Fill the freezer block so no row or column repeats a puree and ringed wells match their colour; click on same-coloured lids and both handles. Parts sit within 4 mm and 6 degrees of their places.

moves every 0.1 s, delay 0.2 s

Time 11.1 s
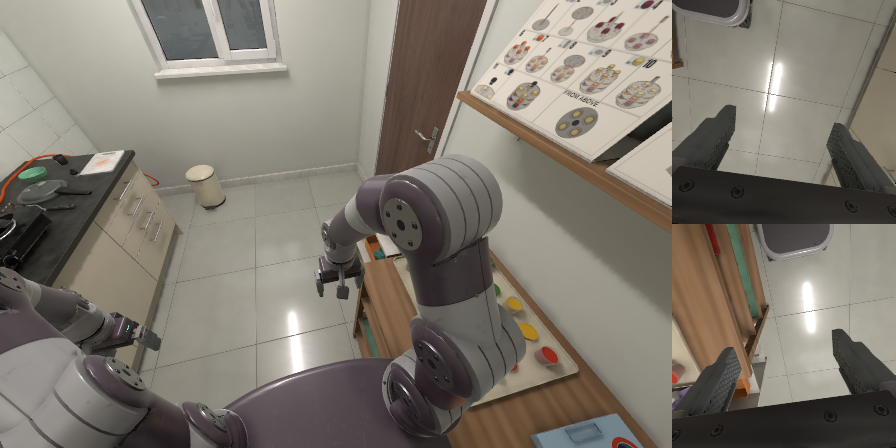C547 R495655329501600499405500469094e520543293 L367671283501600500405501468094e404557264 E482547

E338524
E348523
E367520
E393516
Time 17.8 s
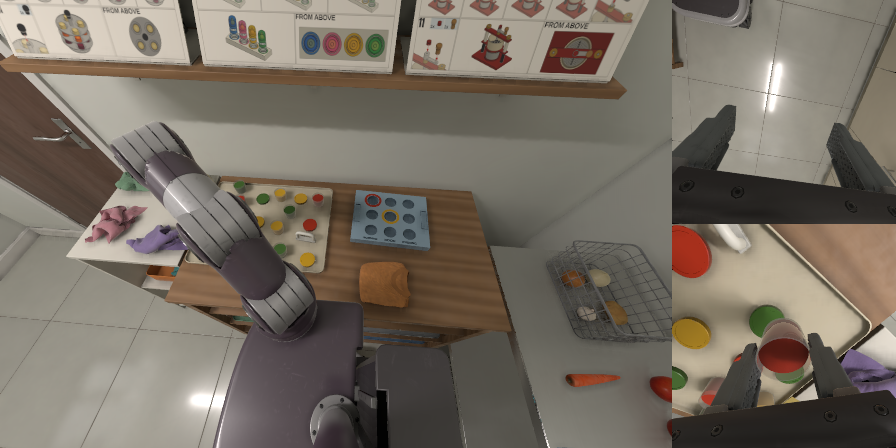C557 R401684354492599508424499434049e432567324 L399667128501600500494500400094e430553154 E414557

R559499506500517499500
R560499506500517499500
R560500506500517499500
R559500506500518499500
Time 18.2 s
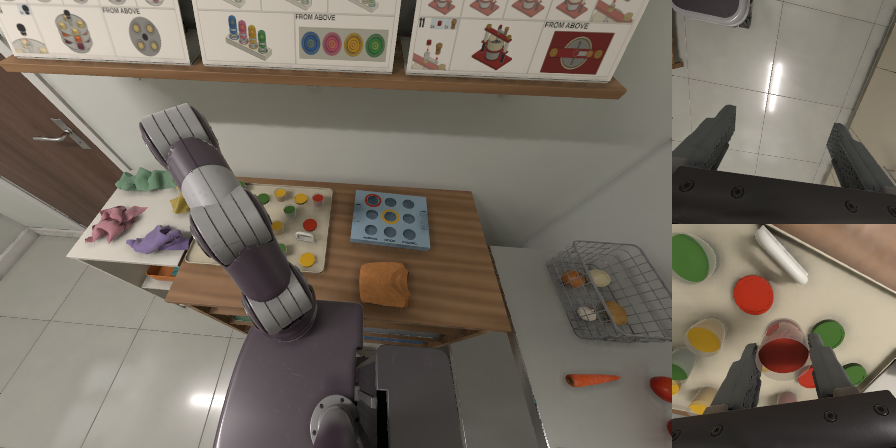C557 R422684356494599509412499453049e441564327 L399667128501600500494500400094e430553154 E414557

R560500506500518499500
R560499507500517499500
R560499506500517499500
R560499506500518499500
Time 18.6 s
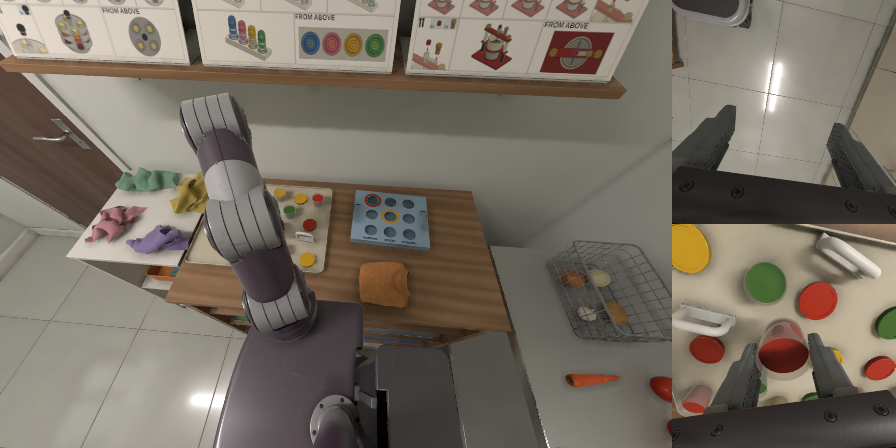C557 R449685359497600510402499479049e459561332 L399667128501600500494500400094e430553154 E414557

R560499506500518499500
R561499506500517499500
R561498506500517499500
R560498505500518499500
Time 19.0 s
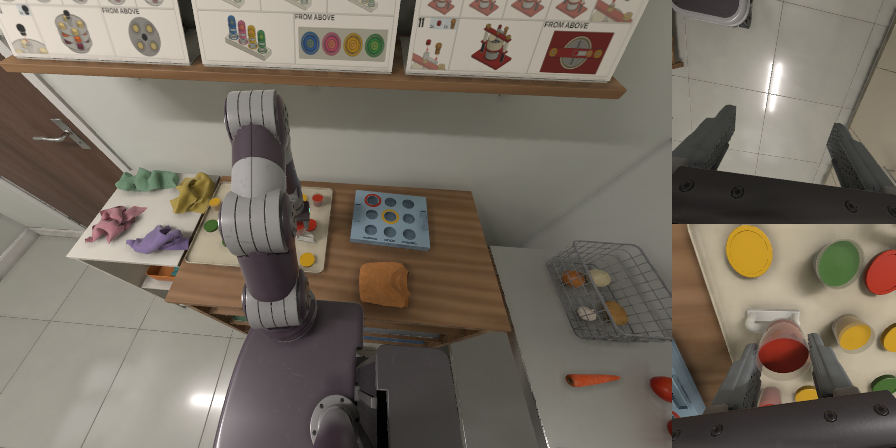C557 R473685361500600510400499505049e475561334 L399667128501600500494500400094e430553154 E414557

R560499505500518499500
R560499505500517499500
R560499505500517499500
R559499505500518499500
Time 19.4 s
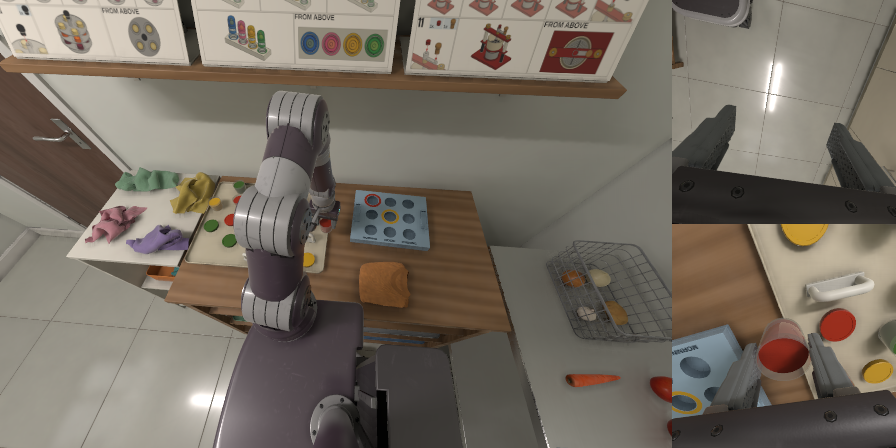C557 R497685364502600509404499529049e490563333 L399667128500600500494500400094e430553154 E414557

R559499505500518499500
R559499505500517499500
R559499505500517499500
R557499504500517499500
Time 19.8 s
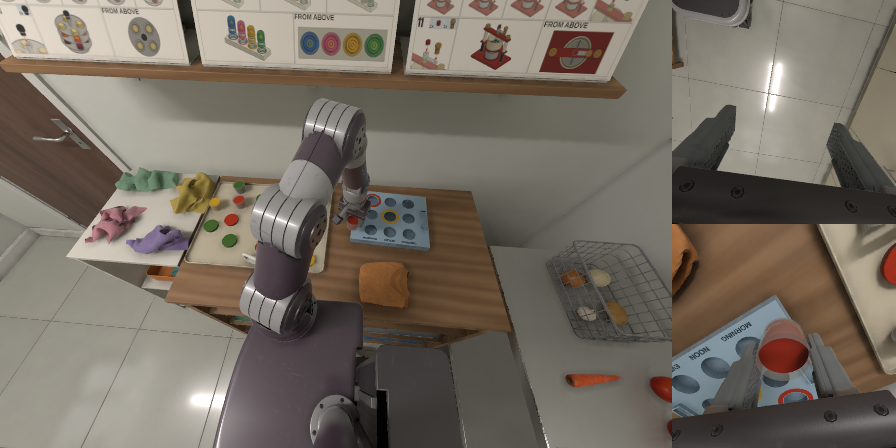C557 R521685366504600508415499552049e504567332 L399667128500600500494500400094e430553154 E414557

R552500504500516499500
R545501504500514499500
R532503502500510499500
R519505501500506499500
